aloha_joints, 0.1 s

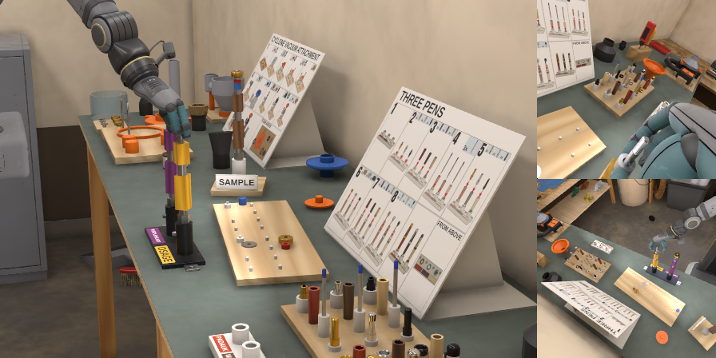R joints 25 27 -28 103 22 11 21, 419 -400 990, 32 3 -95, 17 -98 3, 5, tips 14 26 90, 15 50 91, 6 37 57. Torso joints 577. Base. Camera 132 -1833 1339, 28 92 -28, 96 -29 -1
[0.433, 0.467, -0.491, 1.805, 0.383, 0.197, 0.358, 0.06, 0.014, 0.026, 0.090, 0.015, 0.050, 0.091, 0.006, 0.037, 0.057, 0.577, 0.000, 0.000, 0.000]

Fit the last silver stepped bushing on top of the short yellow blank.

[0.452, 0.475, -0.469, 1.811, 0.392, 0.178, 0.347, 0.03, 0.014, 0.028, 0.090, 0.015, 0.049, 0.091, 0.005, 0.037, 0.058, 0.577, 0.000, 0.000, 0.000]
